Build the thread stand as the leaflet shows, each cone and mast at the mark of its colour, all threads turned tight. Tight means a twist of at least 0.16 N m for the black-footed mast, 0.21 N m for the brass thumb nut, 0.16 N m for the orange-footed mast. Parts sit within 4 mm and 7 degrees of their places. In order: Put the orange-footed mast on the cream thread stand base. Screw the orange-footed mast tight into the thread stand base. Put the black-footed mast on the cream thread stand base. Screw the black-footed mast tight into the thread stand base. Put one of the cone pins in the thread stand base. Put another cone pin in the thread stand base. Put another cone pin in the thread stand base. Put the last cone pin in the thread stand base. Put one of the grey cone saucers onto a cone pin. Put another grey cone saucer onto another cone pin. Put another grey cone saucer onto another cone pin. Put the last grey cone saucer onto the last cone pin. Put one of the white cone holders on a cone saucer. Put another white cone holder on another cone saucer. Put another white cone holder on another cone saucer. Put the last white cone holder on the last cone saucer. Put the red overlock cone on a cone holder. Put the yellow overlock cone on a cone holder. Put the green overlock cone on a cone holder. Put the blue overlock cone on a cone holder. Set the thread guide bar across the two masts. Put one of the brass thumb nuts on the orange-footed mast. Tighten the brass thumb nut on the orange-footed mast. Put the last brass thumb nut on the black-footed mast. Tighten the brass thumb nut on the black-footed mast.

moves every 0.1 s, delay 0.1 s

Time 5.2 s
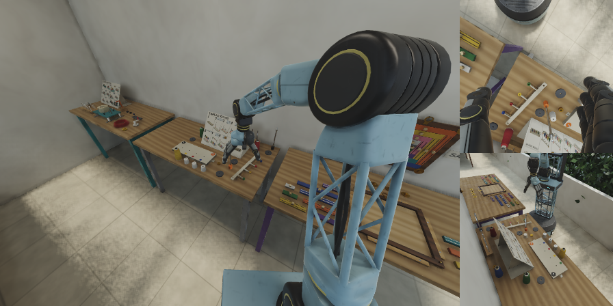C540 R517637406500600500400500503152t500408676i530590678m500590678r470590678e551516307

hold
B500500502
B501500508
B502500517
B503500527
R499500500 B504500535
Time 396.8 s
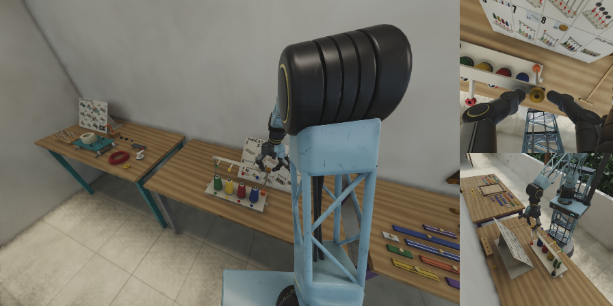C540 R555649398500600500600500495037t500469676i530625657m500529678r470625657e534516303

R500499499500457501500
R500500499500457500500
R500500500500457500500
R500500500500456500500
R501499500500456500500
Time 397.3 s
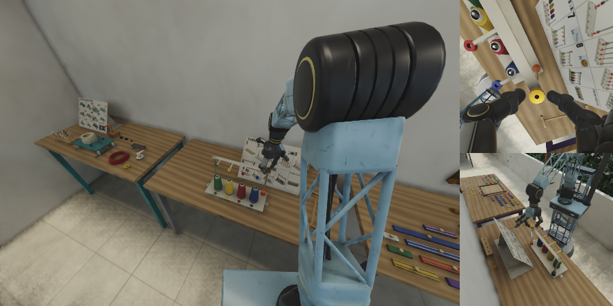C540 R555648398500600500565500576037t500469676i530625657m500529678r470625657e541514302

R501500500500457500500
R500500500500457500500
R500500500500456500500
R500500500500457500500e505500500
R500500500500457500500
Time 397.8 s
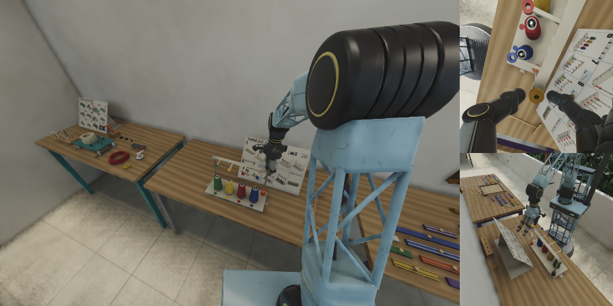C540 R555648398500600500488500599037t500469676i530625657m500529678r470625657e546514302

R500500500500456500500
R501499500500456500500
R501500500500457500500
R500500500500457500500
R500500500500456500500
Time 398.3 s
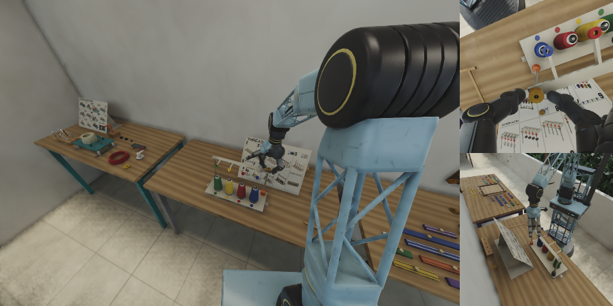C540 R555648398500600500424500565037t500469676i530625657m500529678r470625657e549514302

R500499500500456500500
R500500499500457500500
R500500500500457500500
R501500500500457500500
R501500500500456500500
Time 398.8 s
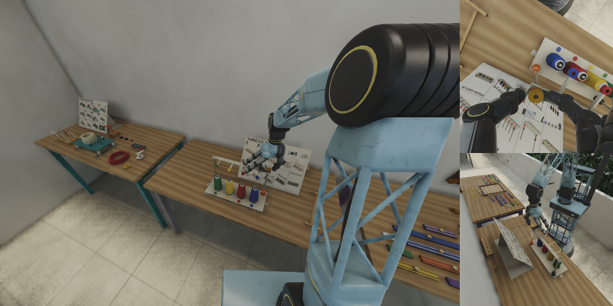C540 R555648398500600500401500487037t500469676i530625657m500529678r470625657e554513302

R500500500500456500500
R500500500500457500500
R500500500500457500500
R500500500500457500500
R500500500500457500500e504500500
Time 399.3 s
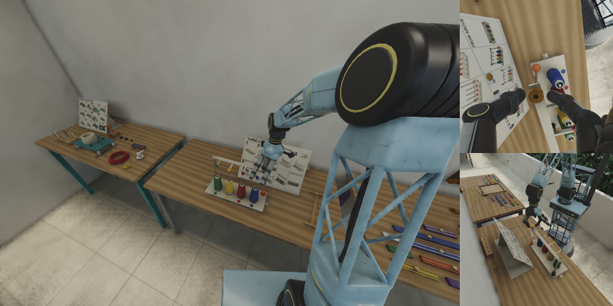C540 R555648398500600500442500418037t500469676i530625657m500529678r470625657e558514302

R500500500500457500500
R500500500500468500500
R501499500500486500500
hold
hold
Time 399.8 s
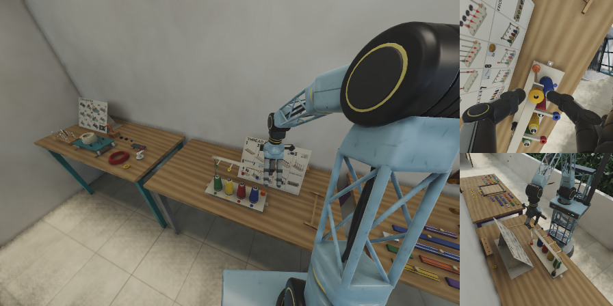C540 R555648398500600500493500400037t500469676i530625657m500529678r470625657e560514302

Rt500501500m500499500
Rt500504500m500495500
Rt500508500m500492500
Rt500510500m500490500
Rt500505500m500494500
Rt500505498i500499501m500491497
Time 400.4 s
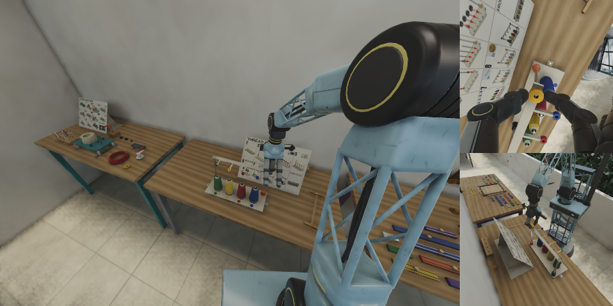C540 R555648398500600500492500400024t500475676i530625657m500523679r470625657e560514302

Rt500515494i500495504m500476489r500496503
R500501500t500524489i500493506m500462480r500493506
Rt500527487i500492506m500460478r500492506
R500499500500507500500t500527488i500492506m500460479r500492506
R500499500500518500500i500492506r500492506
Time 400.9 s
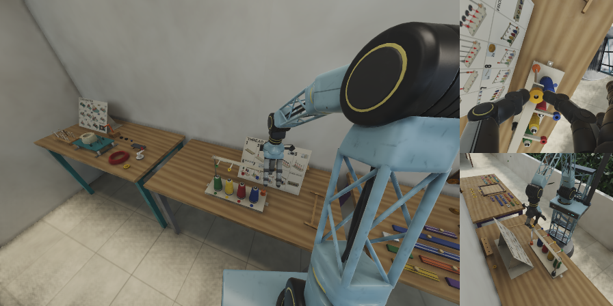C540 R555649398500600500491500400020t500477675i530617663m500520677r470617663e560514302

R500499500500529500500i500492505r500492505
R500499500500538500500i500492505r500492505
R500499500500542500500i500492505r500492505
R500499500500543500500i500492505r500492505
R500499500500544500500i500492504r500492505
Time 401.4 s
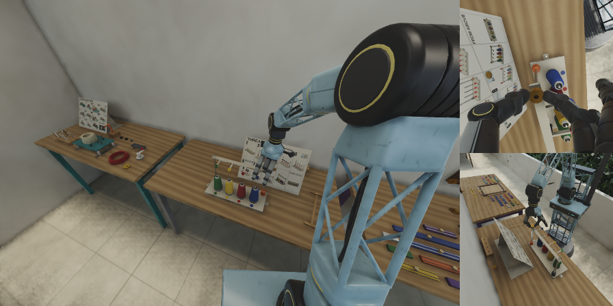C540 R555649398500600500433499425020t500477675i530605671m500520678r470605671e558514302

R500499500500544500500i500491504r500493503
R500499499500543500500
R500499499500543499500
R500499500500543499500i500498501r500497501
R500499500500543500500
